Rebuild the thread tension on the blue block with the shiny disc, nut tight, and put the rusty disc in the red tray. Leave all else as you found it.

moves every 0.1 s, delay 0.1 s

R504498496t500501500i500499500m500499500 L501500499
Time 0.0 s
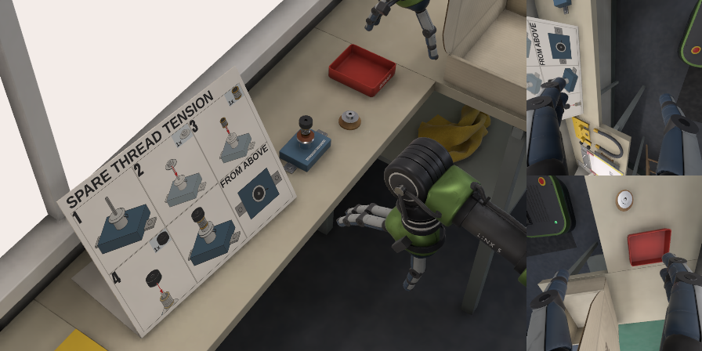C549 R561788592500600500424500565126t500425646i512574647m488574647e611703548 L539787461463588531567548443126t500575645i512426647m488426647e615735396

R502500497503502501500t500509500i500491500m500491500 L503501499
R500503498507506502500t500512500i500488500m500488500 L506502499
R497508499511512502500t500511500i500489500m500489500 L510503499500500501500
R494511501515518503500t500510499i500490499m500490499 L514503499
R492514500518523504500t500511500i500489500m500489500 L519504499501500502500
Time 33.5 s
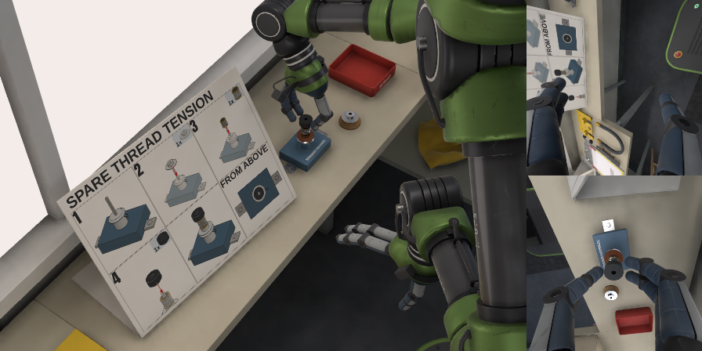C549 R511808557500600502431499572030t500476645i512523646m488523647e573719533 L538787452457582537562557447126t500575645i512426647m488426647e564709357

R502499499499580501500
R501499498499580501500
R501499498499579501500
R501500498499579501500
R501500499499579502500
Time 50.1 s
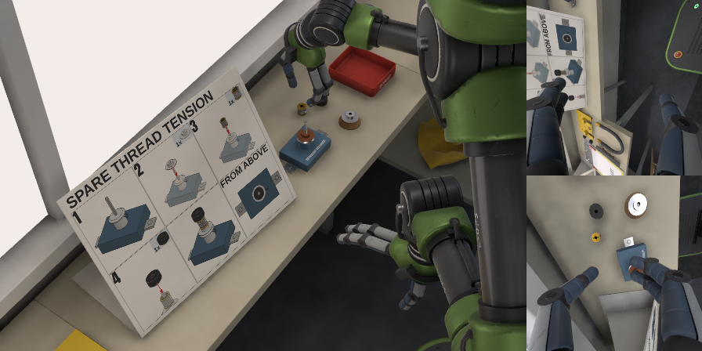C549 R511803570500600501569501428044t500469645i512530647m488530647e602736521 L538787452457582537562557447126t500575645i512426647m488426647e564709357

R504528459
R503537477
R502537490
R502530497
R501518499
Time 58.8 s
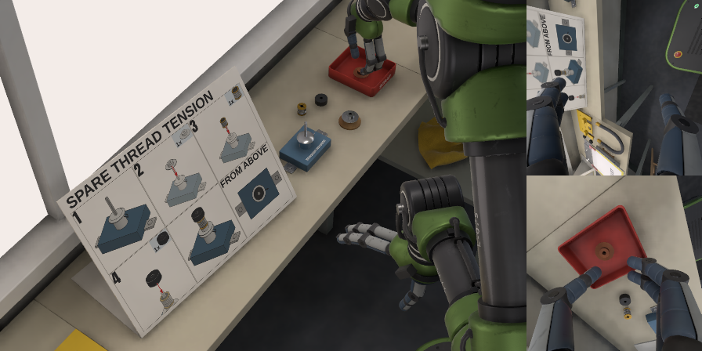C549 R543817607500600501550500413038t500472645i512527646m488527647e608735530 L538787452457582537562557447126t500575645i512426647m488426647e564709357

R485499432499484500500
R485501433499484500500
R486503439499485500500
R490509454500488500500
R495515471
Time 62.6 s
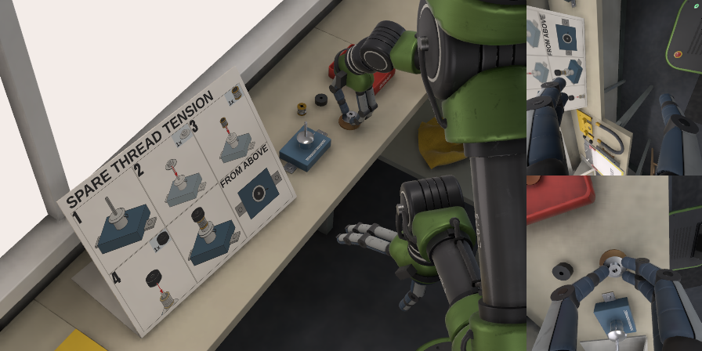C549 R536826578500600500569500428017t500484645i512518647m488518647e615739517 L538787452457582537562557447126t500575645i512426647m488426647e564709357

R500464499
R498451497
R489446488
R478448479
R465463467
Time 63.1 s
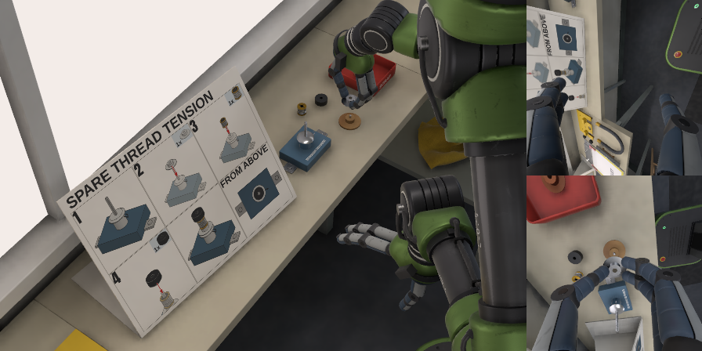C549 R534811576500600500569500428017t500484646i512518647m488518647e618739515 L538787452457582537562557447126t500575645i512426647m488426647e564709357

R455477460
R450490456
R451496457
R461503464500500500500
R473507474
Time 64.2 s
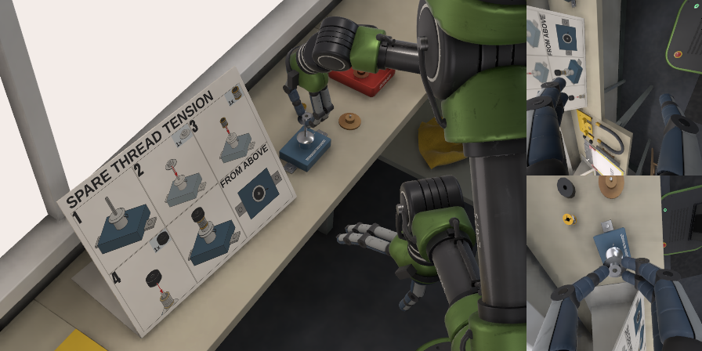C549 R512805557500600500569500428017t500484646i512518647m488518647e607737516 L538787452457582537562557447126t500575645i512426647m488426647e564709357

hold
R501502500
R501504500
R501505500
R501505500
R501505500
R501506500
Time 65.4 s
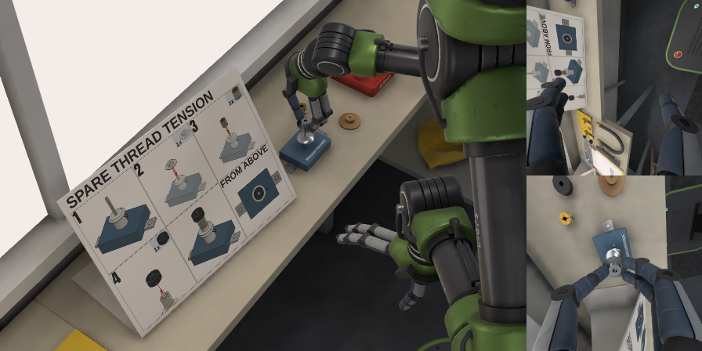C549 R512809557500600500569500428017t500484646i512518647m488518647e606737516 L538787452457582537562557447126t500575645i512426647m488426647e564709357

R501507499
R501507500
R501507500
R501508500
R501508499
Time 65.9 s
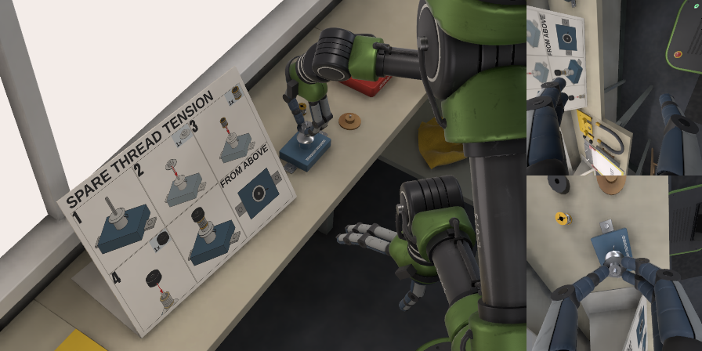C549 R512812557500600500569500428017t500484646i512518647m488518647e605737516 L538787452457582537562557447126t500575645i512426647m488426647e564709357

R501508499
R501507499
R501507500
R501507500
R502507500
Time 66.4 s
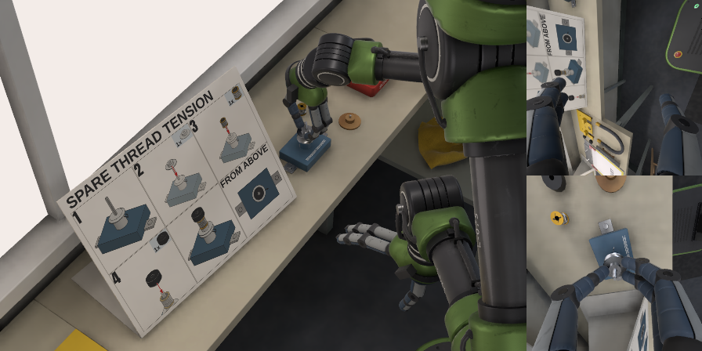C549 R512815557500600500569500428017t500484646i512518647m488518647e605737517 L538787452457582537562557447126t500575645i512426647m488426647e564709357

R502506500
hold
hold
hold
hold
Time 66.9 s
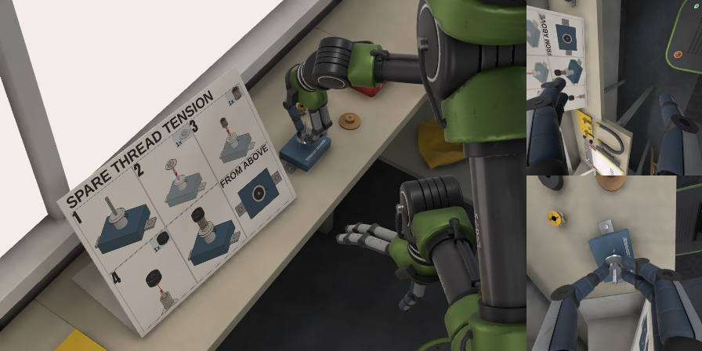C549 R512817557500600500569500428017t500484646i512518647m488518647e604737517 L538787452457582537562557447126t500575645i512426647m488426647e564709357

hold
hold
R501501500
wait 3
Ri500494498
Rt500505498i500496499m500495498
Rt500497499i500501499m500501498
Rt500492500i500504500m500504499
Rt500491500i500505500m500505500
hold
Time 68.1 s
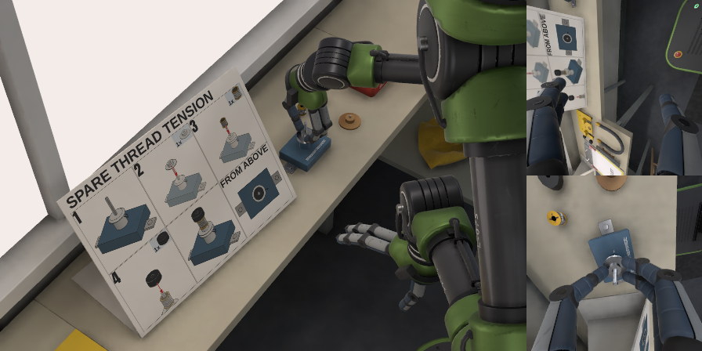C549 R512817557500600500569500428020t500482645i512519646m488519646e604736517 L538787452457582537562557447126t500575645i512426647m488426647e564709357

Rt500497500
Rm500501500
R502499499t500499500i500501500m500501500
R502493499m500501500
R502485499
R501475499
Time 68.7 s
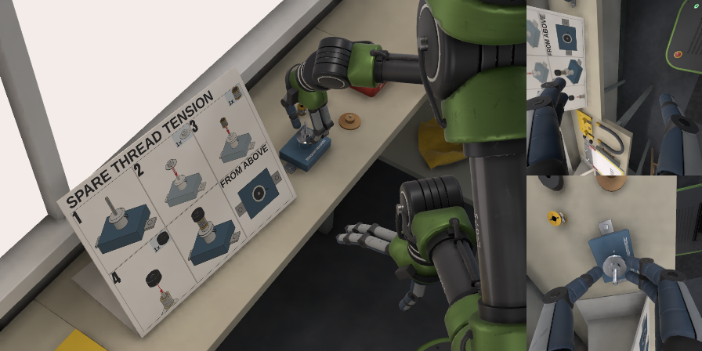C549 R512817557500600500569500428031t500475645i512523647m488523647e604737517 L538787452457582537562557447126t500575645i512426647m488426647e564709357

R501468500
R501466500
R501467500
R501472504
R501478510
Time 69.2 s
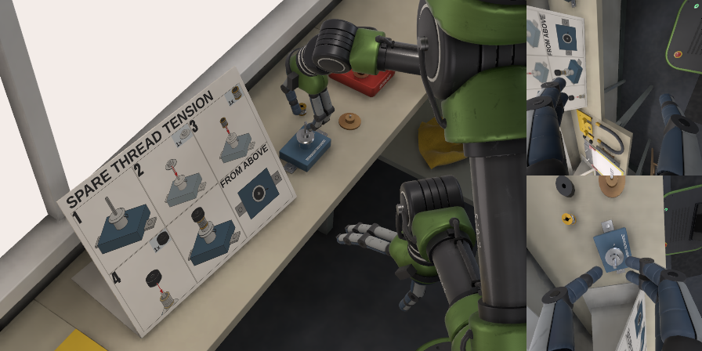C549 R512806557500600500569500428032t500475645i512524647m488524647e607737516 L538787452457582537562557447126t500575645i512426647m488426647e564709357

R500488524
R499498537
R499506550
R498512557
R499522557
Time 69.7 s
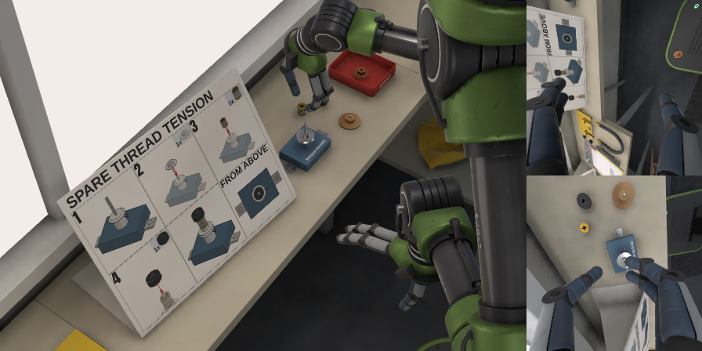C549 R511801567500600500569500428032t500475645i512524647m488524647e604736519 L538787452457582537562557447126t500575645i512426647m488426647e564709357

R499532552
R500542538
R501547523
R502542511501501501500
R502533504
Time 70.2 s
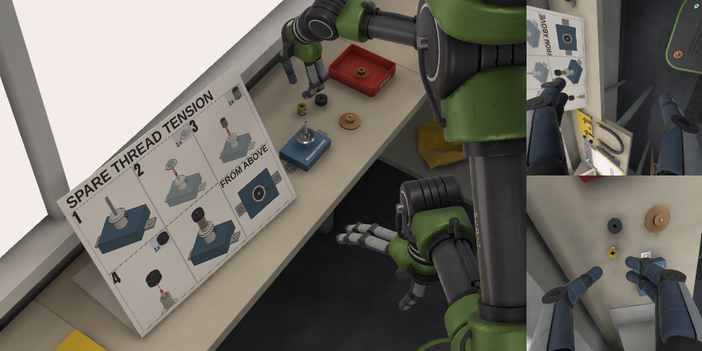C549 R510813585500600499569499428032t500475645i512524647m488524647e595732528 L538787452457582537562557447126t500575645i512426647m488426647e564709357

R502520500
hold
hold
R502501499
hold
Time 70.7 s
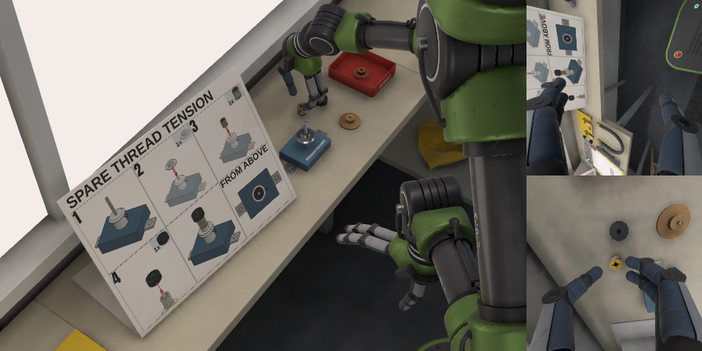C549 R510822586500600500569500427032t500475645i512524647m488524647e591730531 L538787452457582537562557447126t500575645i512426647m488426647e564709357

hold
R501508499
R501516499
R501520499
R501518499500499500500
R502512499
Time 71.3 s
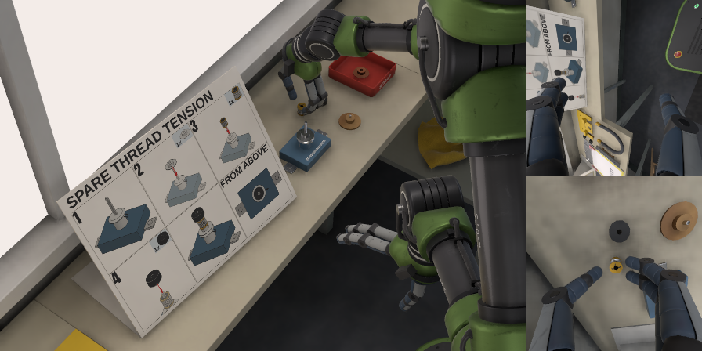C549 R510826586500600500569500427032t500475645i512524647m488524647e589729532 L538787452457582537562557447126t500575645i512426647m488426647e564709357

hold
hold
Rt500504500i500496500m500495500
Ri500495500
Rt500504500i500495500m500494500
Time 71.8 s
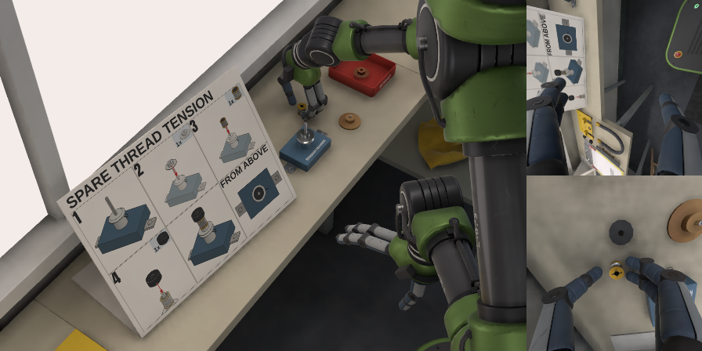C549 R510829586500600500569500428031t500475645i512523647m488523647e587727534 L538787452457582537562557447126t500575645i512426647m488426647e564709357

Rt500504500i500495500m500494500
Rt500504500i500495500m500494500
Rt500504500i500495500m500494500
Rt500504500i500495500m500494500
Rt500504500i500495500m500494500
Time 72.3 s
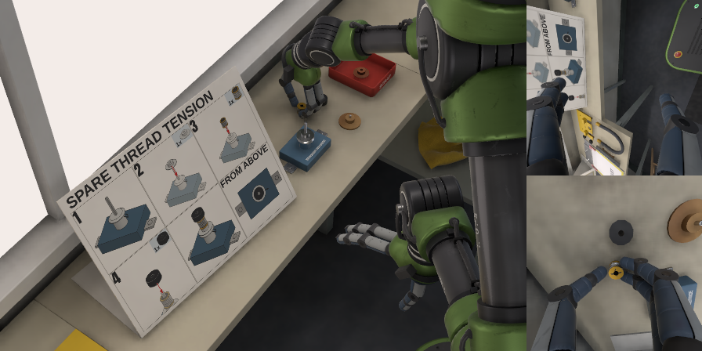C549 R510829586500600500569500428016t500482645i512516647m488514647e587727534 L538787452457582537562557447126t500575645i512426647m488426647e564709357

Rt500504500i500495500m500494500
Rt500501499i500499499m500498499
Rt500504498i500497498m500497498
Rt500506497i500496498m500495497
hold
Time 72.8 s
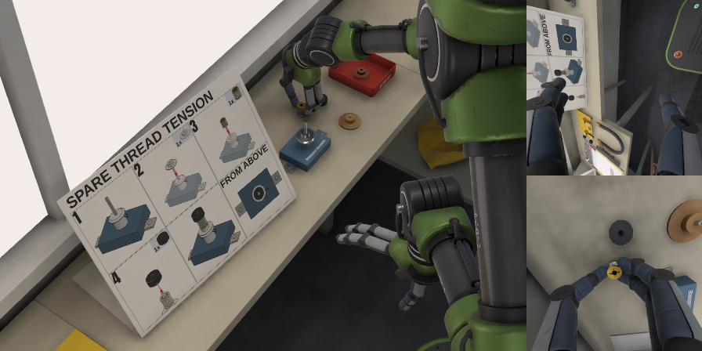C549 R510829586500600500569500428011t500484645i512513647m488510647e587727534 L538787452457582537562557447126t500575645i512426647m488426647e564709357

hold
Ri500495498
hold
R503498499
hold
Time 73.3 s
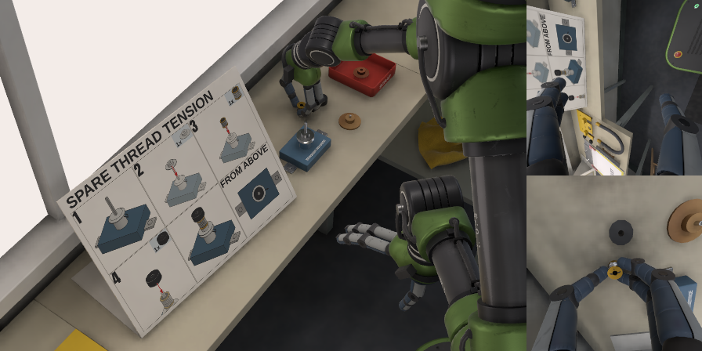C549 R510829586500600500569500428009t500485645i512512646m488510647e587727534 L538787452457582537562557447126t500575645i512426647m488426647e564709357

hold
R502498499
hold
hold
R502490499
R502479499
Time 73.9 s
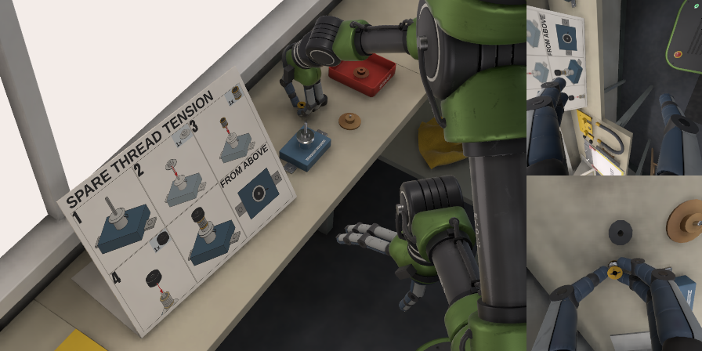C549 R510829586500600500569500428009t500485645i512512646m488510647e587727533 L538787452457582537562557447126t500575645i512426647m488426647e564709357

R502463499
R502450498
R502442490
R502440479
R503452461
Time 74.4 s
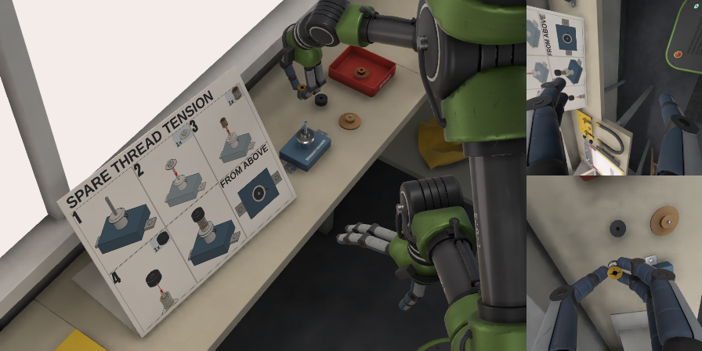C549 R510813585500600500569501428009t500485645i512512646m488510646e594732529 L538787452457582537562557447126t500575645i512426647m488426647e564709357

R504467446
R505483436
R504493435
R504501447
R503506462
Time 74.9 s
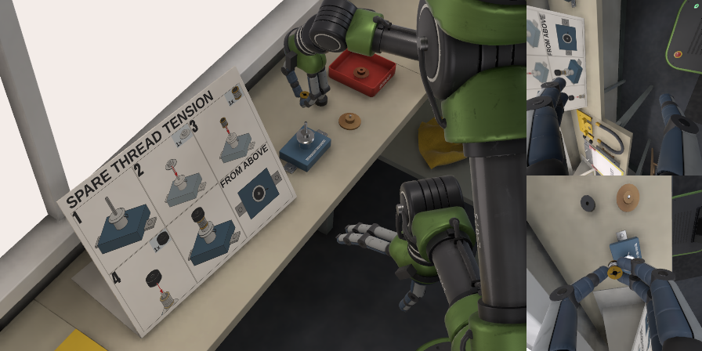C549 R511802564500600501569501428009t500485645i512512646m488510646e604736519 L538787452457582537562557447126t500575645i512426647m488426647e564709357

R502507479
hold
hold
hold
R502501499
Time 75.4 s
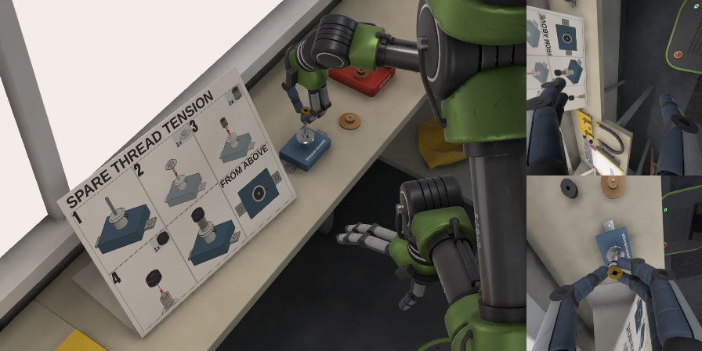C549 R511804557500600500569500428009t500485645i512512646m488510646e606737516 L538787452457582537562557447126t500575645i512426647m488426647e564709357

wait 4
R501501500
hold
hold
hold
R501502499
R501504498
R501505497
R501506497
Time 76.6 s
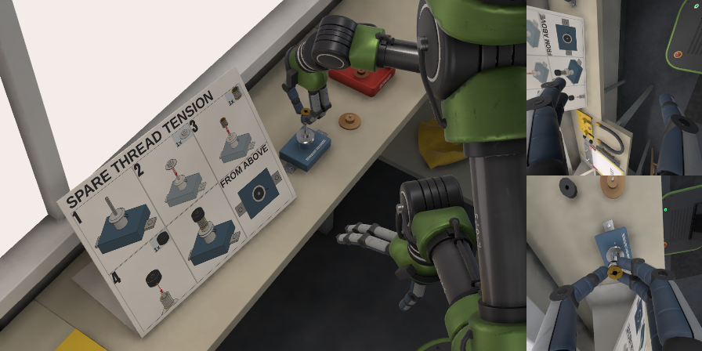C549 R511805557500600500569500428009t500485645i512512646m488510646e606737516 L538787452457582537562557447126t500575645i512426647m488426647e564709357

R501506498
R502506499
R502506500
R502507500
R501508500
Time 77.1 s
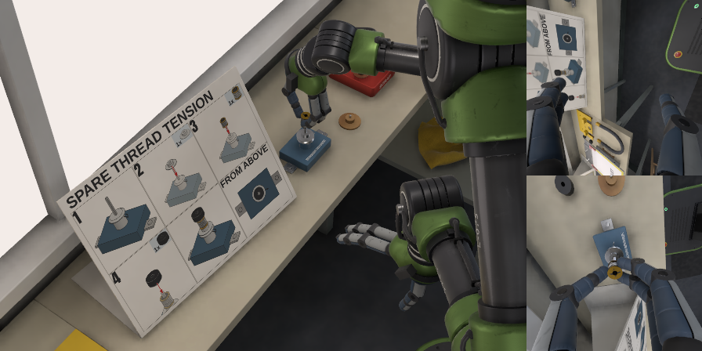C549 R511807557500600500569500428009t500485645i512512646m488510646e606737516 L538787452457582537562557447126t500575645i512426647m488426647e564709357

R501508500
R501508500
R501508499
R501508499
R501508499
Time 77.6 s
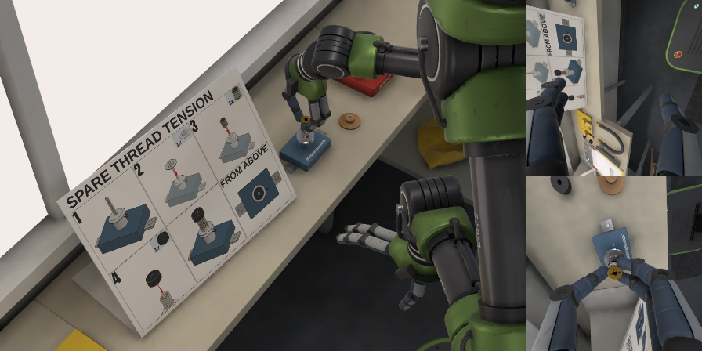C549 R511810557500600500569500428009t500485645i512512646m488510646e606737516 L538787452457582537562557447126t500575645i512426647m488426647e564709357

R501508499
R501508500
R501507500
R501507500
R502506500
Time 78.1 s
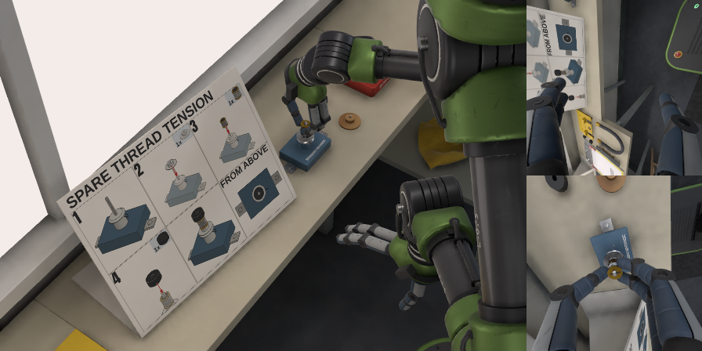C549 R511813557500600500569500428009t500485645i512512646m488510646e605737516 L538787452457582537562557447126t500575645i512426647m488426647e564709357

hold
hold
hold
Rt500504499i500497499m500497499
Rt500501500i500499500m500499500
